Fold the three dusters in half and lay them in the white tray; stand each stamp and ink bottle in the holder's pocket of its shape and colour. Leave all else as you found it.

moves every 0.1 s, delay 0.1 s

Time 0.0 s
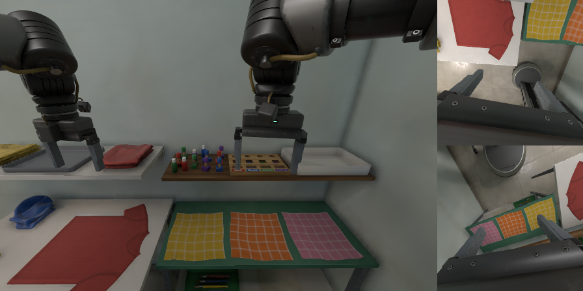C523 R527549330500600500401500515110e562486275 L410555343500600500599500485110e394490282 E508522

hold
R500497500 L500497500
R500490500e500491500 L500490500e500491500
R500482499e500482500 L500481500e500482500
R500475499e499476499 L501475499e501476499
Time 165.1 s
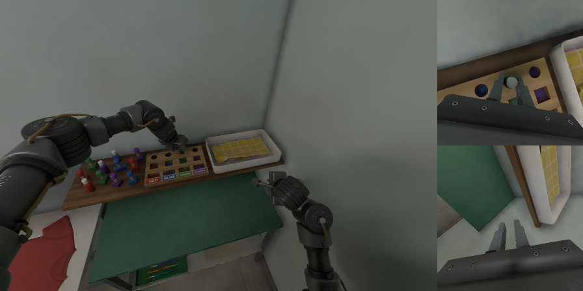C542 R552642350503574567503433574018e568646257 L455639399512589544597500474026e408563322 E500541

L500503499
L500503499500500499500
hold
hold
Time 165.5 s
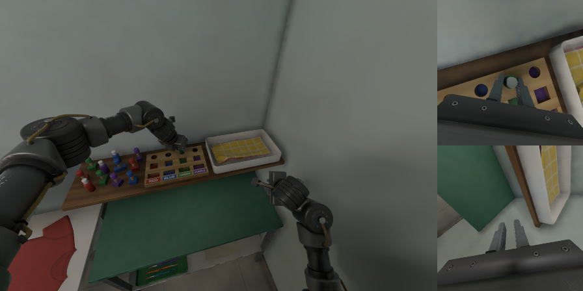C542 R552642350503574567503433574018e568646257 L455639399513589545597499474026e408563322 E500541

hold
L500503500499500500516
hold
hold
L500501500500500500500
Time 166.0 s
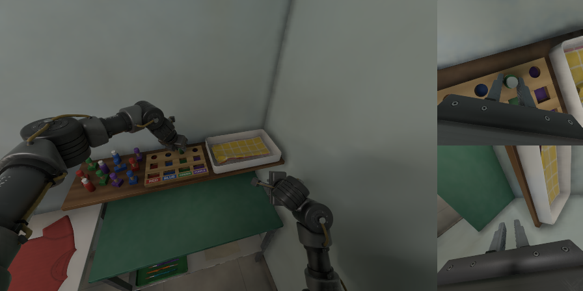C542 R552642350503574567503433574018e568646257 L455639399513589544597499474036e408563322 E500541

hold
hold
hold
hold
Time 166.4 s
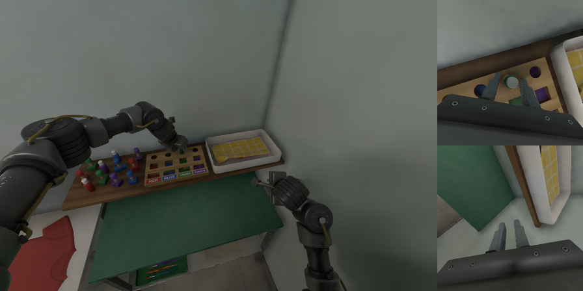C542 R552642350503574567503433574018e568646257 L455640399513589544597499474042e408564322 E500541

L500497500
L500491500
L500483500
L500476499e499484501
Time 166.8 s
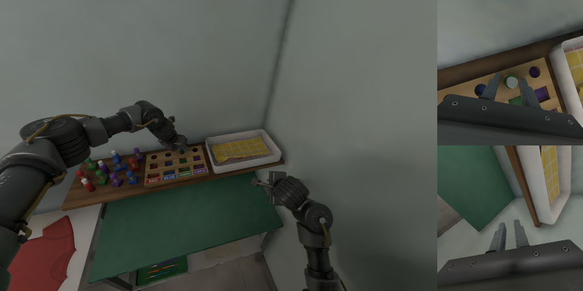C542 R552642350503574567503433574018e568646257 L455638399513589544597499474042e408563322 E500541

L498473498e496480500
L494474496500499501500
L487478493500497501500
L480482489499496500500
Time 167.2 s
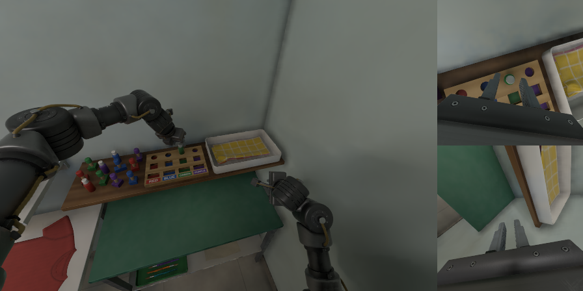C542 R552642350503574567503433574018e569646257 L454628398512589544597500474042e406556322 E500541

L476488486499495500500
L475493485500495500500
L475496485500495500500
L475499485500496500500
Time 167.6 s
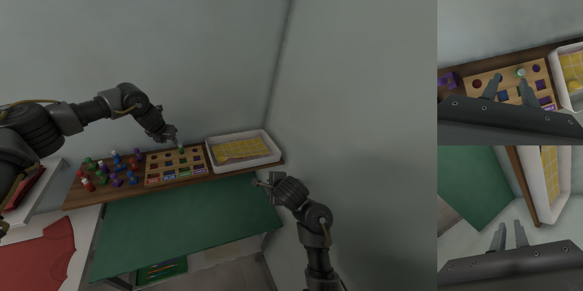C542 R552642350503574567503433574018e569646257 L445623393509589545598500481042e397553318 E500541

L475500485500497500500
L475500485500497500500
L475500485500497500500
L475500485500497500500
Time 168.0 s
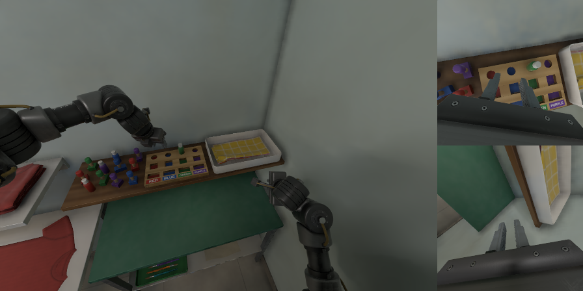C542 R552642350503574567503433574018e569646257 L434622386507589545599500486042e387553313 E500541

L475500485499497500500e479497484
L475500485499498500500e480496486
L475500485500498500500
L474500484500498500500
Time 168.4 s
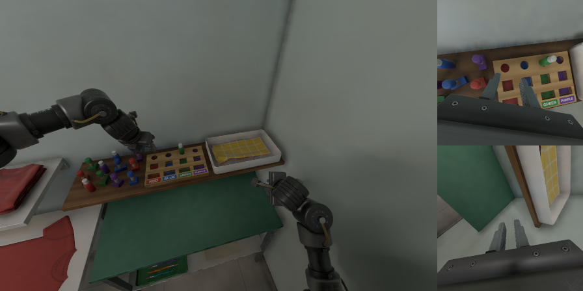C542 R552643350503574567503433574018e569646257 L424623380505589545599499490042e378553307 E500541

L474500484500498500500
L475500484500498500500
L475500485500498500500
L475500485500498500500
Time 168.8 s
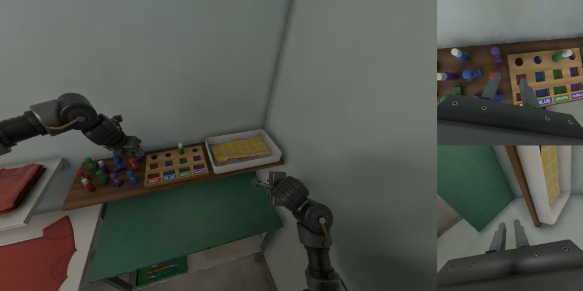C542 R552642350503574567503433574018e569646257 L413623374504589546600499493042e369554299 E500541

L475500485500498500500
L475500485500498500500
L475500484499498500500
L475500484499498500500
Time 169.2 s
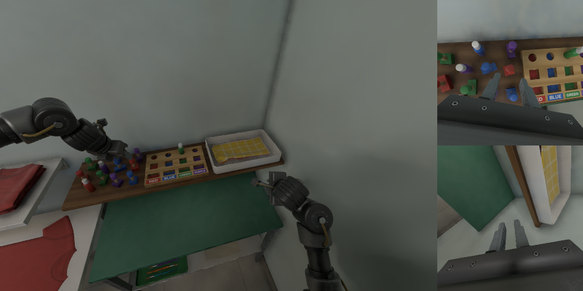C542 R552642350503574567503433574018e569646257 L403622367502589546600499496042e361554290 E500541

L475500485500498500500
L475500485500498500500e486498478
L475500485500498500500e487496477
L475500485500498500500
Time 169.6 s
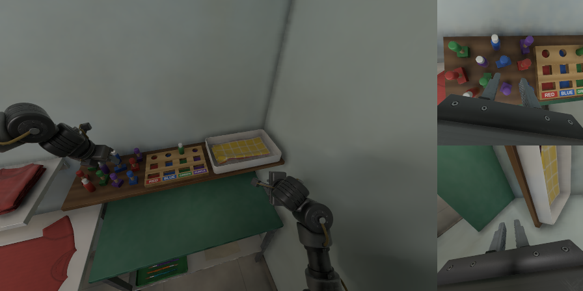C542 R552642350503574567503433574018e569646257 L393622361501589546600499499042e355554282 E500541

L476500485500498500500
L477499486500498500500
L477501486500498500500
L476504486500497500500
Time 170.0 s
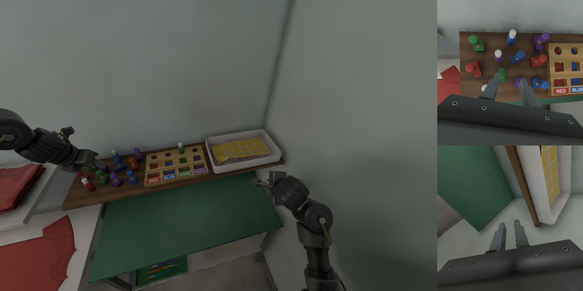C542 R552642350503574567503433574018e568646257 L382622355500589546600499501042e350553272 E500541

L478507487
L482509489500498500500
L487509492
L491507494500499500500
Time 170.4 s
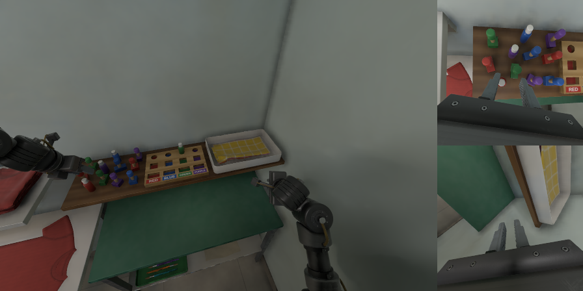C542 R552642350503574567503433574018e568646257 L373624350499589546600499505042e347555264 E500541

L494504496
hold
hold
hold
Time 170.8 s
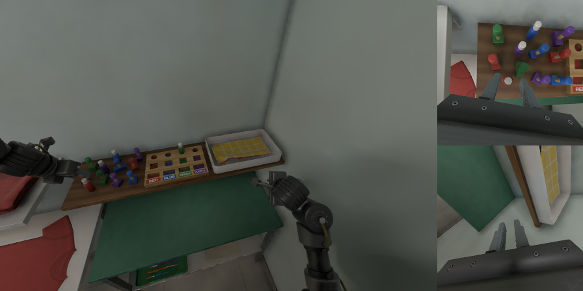C542 R552642350503574567503433574018e568646257 L371627348498589546600499505042e346555262 E500541

L500502500
L500505500
L500509500
L500511500500499501500
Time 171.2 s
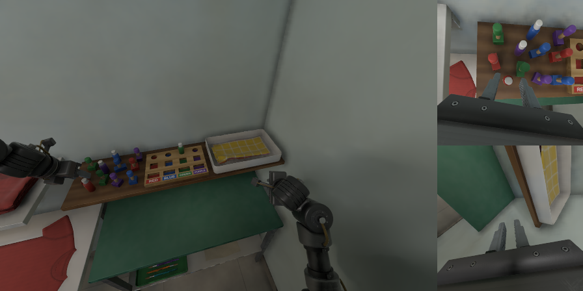C542 R552642350503574567503433574018e568646257 L370628348498589546600499505042e346556262 E500541

L500513500
L500512500
L500512500
L500512500
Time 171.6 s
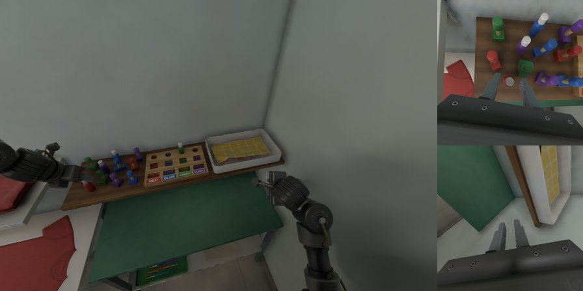C542 R552642350503574567503433574018e568646257 L370633348497589546600500506042e346557262 E500541

L500512499
L499512499
L500510500
L500509500499500500500
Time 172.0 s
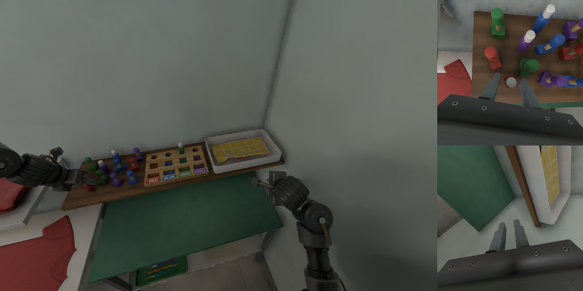C542 R552642350503574567503433574018e568646257 L370638348497589546600500506042e346559263 E500541

L500506500
L500504500
hold
L500501499
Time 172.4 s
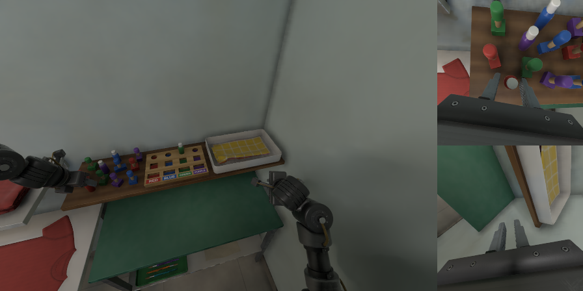C542 R552642350503574567503433574018e568646257 L370641348497589545600500506042e347560263 E500541

hold
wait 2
L500500500500500500495
hold
L500500500500500500495
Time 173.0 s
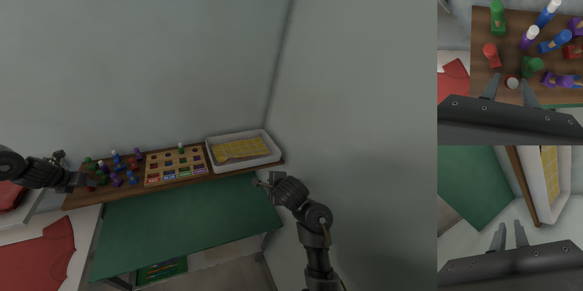C542 R552642350503574567503433574018e568646257 L370641348497589545600500506037e347560263 E500541

L501499500500500500495
hold
L500500500500500500495
L500500500500500500495
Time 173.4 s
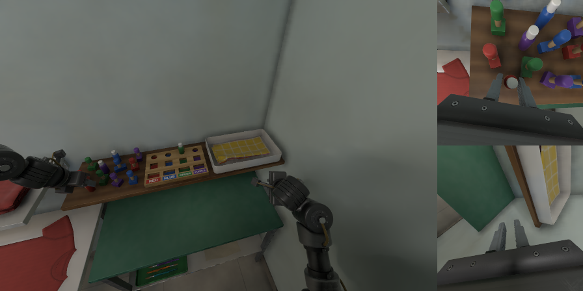C542 R552642350503574567503433574018e568646257 L370641348497589545600500506032e347560263 E500541

hold
L500500500500500500495
hold
L500500500500500501495
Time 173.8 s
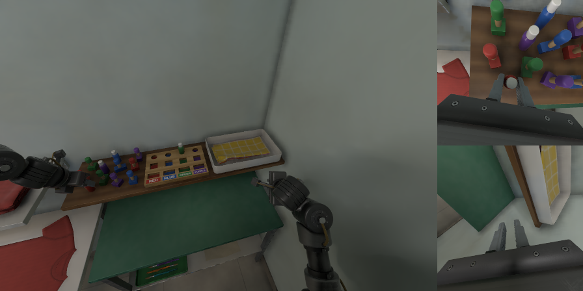C542 R552642350503574567503433574018e568646257 L370641348497589545600500506026e347560264 E500541

L500500499500500501504
L501500500500500500500
L500500500
hold
hold
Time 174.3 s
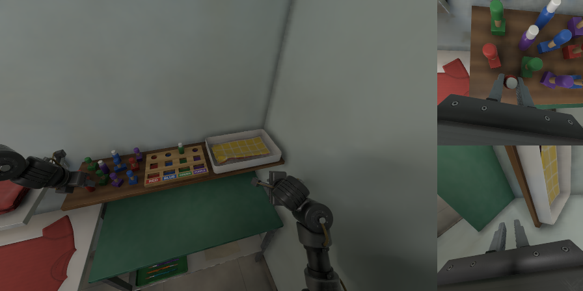C542 R552642350503574567503433574018e568646257 L370641348497589545600500506026e347560264 E500541

hold
L500494500
L500488499
L501480500
L501475500
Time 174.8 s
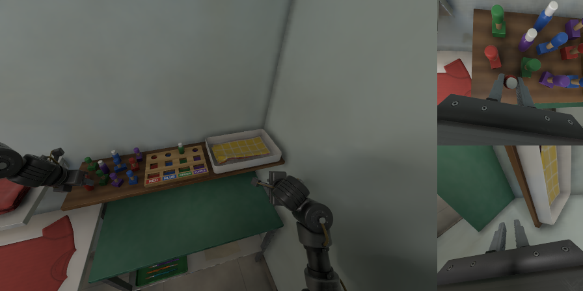C542 R552642350503574567503433574018e568646257 L370638347497589545600500506026e347559263 E500541

L501472501e498488499
L502472501
L505473504
L509475507500501500500
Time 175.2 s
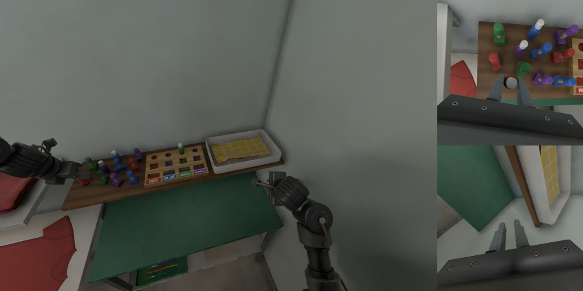C542 R552642350503574567504433574018e569646257 L371627348497589545600500506026e346556263 E500541

L512480510500502500500
L515487512500502500500
L519491515500503500500
L521493517500503500500
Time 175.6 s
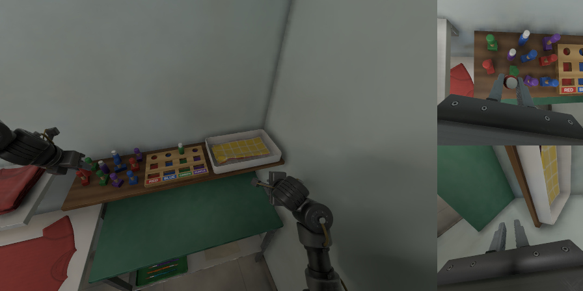C542 R552642350504574567503433574018e569646257 L376620352498589545600500504026e348553267 E500541

L522496518500503500500
L522498517500503500500
L522499517500503500500
L522500516500503500500
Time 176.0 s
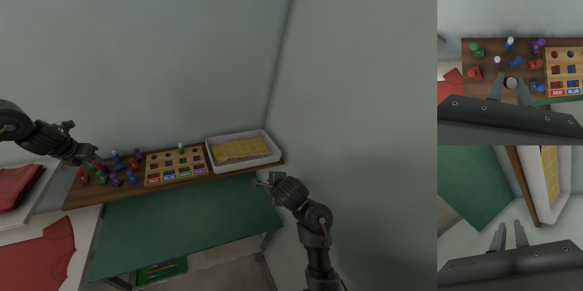C542 R552642350504574567503433574018e569646257 L385618359500589545600500499026e352553276 E500541

L521500516500503500500
L521500516501503500500e513495520
L521500517501503500500e513496519
L521499517500503500500
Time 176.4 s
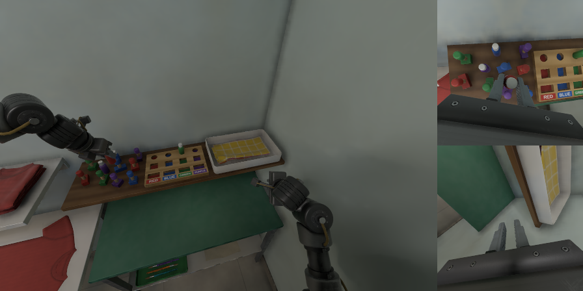C542 R552642350504574567503433574018e569646257 L394618366502589545600500495026e357552285 E500541

L522499517500503500500
L522499517
L521500516500502500500
L521500516500503500500
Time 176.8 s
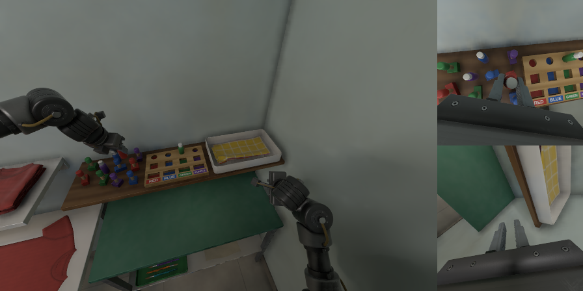C542 R552642350504574567503433574018e569646257 L403618374504589545600500492026e363551293 E500541

L521499516500503500500
L521499516501503500500
L521500517
L521502517500502500500
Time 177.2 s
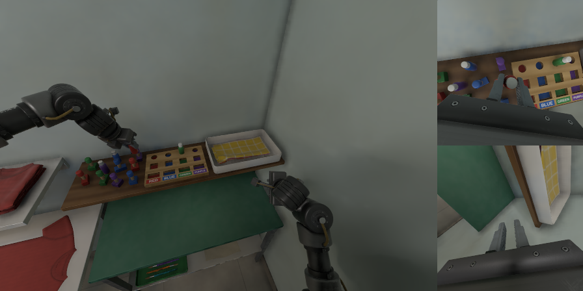C542 R552642350504574567503433574018e569646257 L411618380506589545599500487026e370551300 E500541

L522505517500503500500
L521509516500503500500
L518513513
L513516510
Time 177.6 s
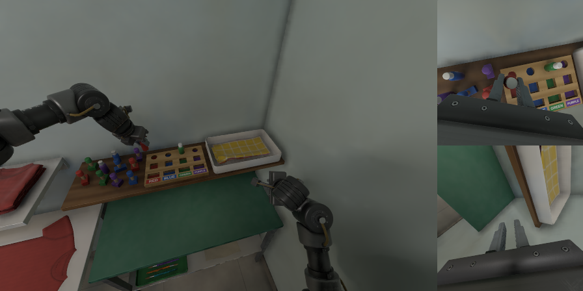C542 R552642350504574567503433574018e568646257 L420621387507589545599500484026e378553307 E500541

L508520506e508508506
L505524503
L502523501
L500519501
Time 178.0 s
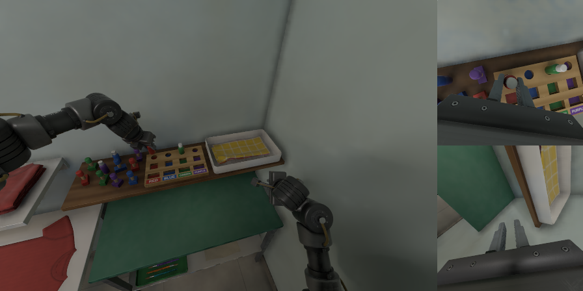C542 R552642350503574567504433574018e569646257 L423630390507589545599500484026e383556310 E500541

L500513500
L500509500
hold
L501501499
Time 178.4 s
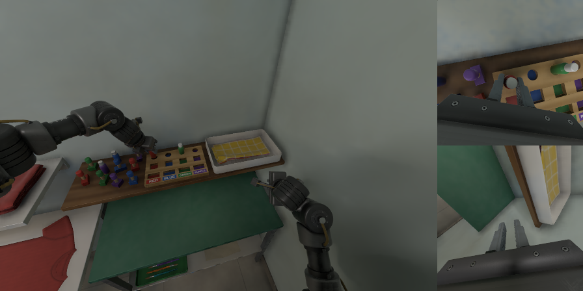C542 R552642350503574567503433574018e569646257 L423635390507589545599500484026e383560310 E500541

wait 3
L500500500
hold
L500501500501500500500
hold
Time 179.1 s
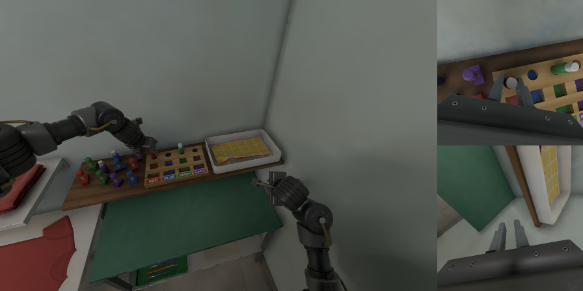C542 R552642350503574567503433574018e569646257 L423635390507589545599500484026e383561310 E500541

L500502500
L500503500
L500504500
L500504500
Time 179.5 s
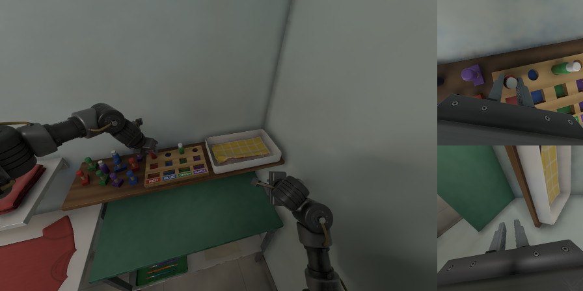C542 R552642350503574567503433574018e569646257 L423636390507589546599500484026e383561310 E500541

L500504500
L500504499
L500504499
L500503500
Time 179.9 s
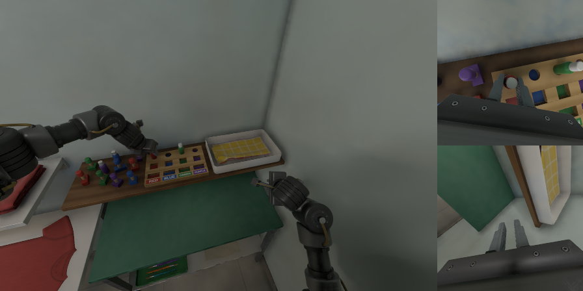C542 R552642350503574567503433574018e569646257 L423638390507589546599500484026e383562310 E500541

L500502500
hold
hold
L500500500
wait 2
L500500500500500500516
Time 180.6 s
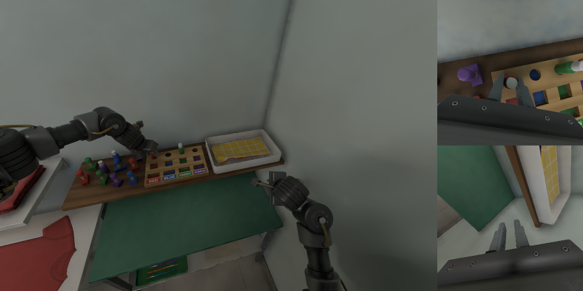C542 R552642350503574567503433574018e569646257 L423639390507589546599500484026e383563310 E500541

hold
hold
hold
hold
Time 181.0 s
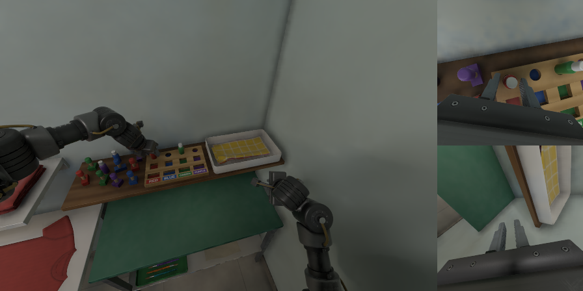C542 R552642350503574567503433574018e569646257 L423639390507589546599500484042e383563310 E500541

hold
L501497500
L500492500
L500484500
L500477499
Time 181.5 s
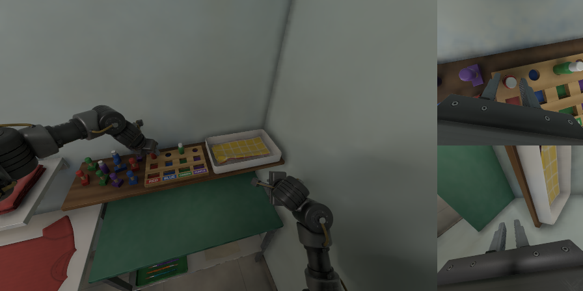C542 R552642350503574567503433574018e569646257 L423637390507589546599500484042e383562310 E500541

L498474498
L494474498499499500500e495482498
L489478496499498500500
L483482494499497500500
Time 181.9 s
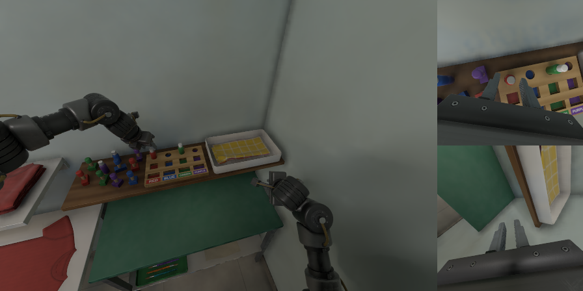C542 R552642350503574567504433574018e569646257 L422627390507589545599500485042e382557310 E500541

L477488491500497500500
L473491490500497500500
L472495490500496500500
L474498490500496500500
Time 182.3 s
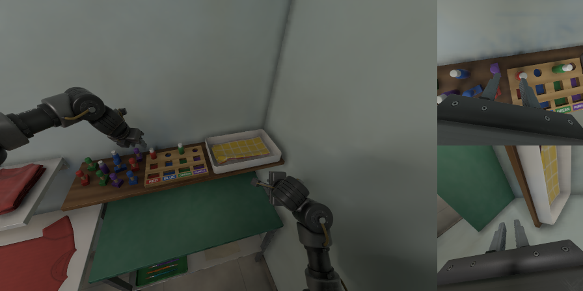C542 R552642350503574567503433574018e569646257 L412622386505589545599500489042e376554305 E500541

L474500490500496500500
L474500491500496500500
L473500490500496500500
L473500490500496500500e486497485
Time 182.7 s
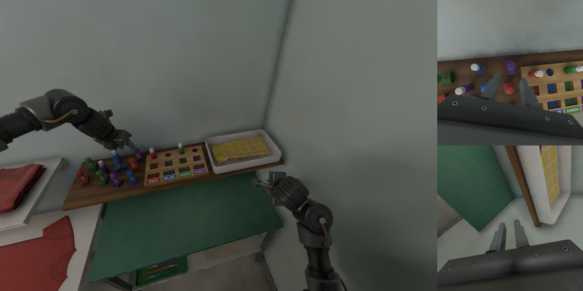C542 R552642350503574567503433574018e569646257 L401622382502589546600500495042e369554299 E500541

L473500490500496500500
L473500490500496500500
L474500490500497500500
L475500491500497500500
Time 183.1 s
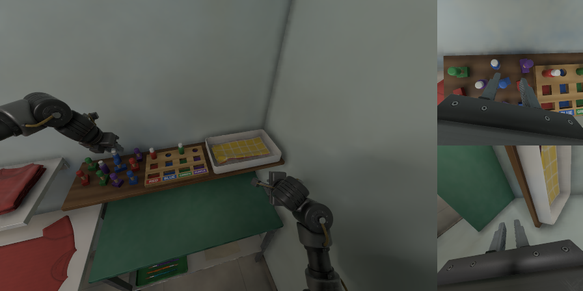C542 R552642350503574567503433574018e569646257 L390622378500589546600500501042e363553293 E500541

L475501491500497500500
L475504491
L478507491500499500500
L481509493500498500500
